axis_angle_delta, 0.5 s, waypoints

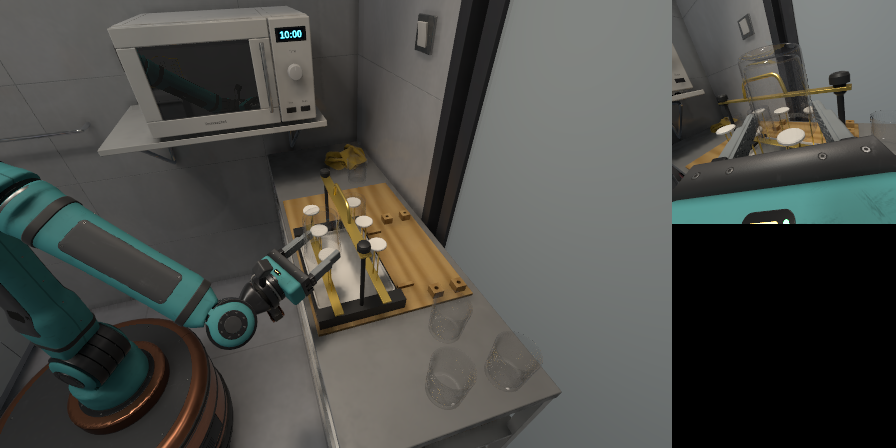R 630 -294 977, 96 22 17, 22 -98 1, 77. Base. Camera 421 -724 1420, 39 67 -63, 85 -52 -3

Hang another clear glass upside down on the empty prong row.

position: 1.0 0.3 -0.7; rotation: 0.88 0.17 0.44 0.3; gripper: 6.7
base: 0.0 0.0 0.0
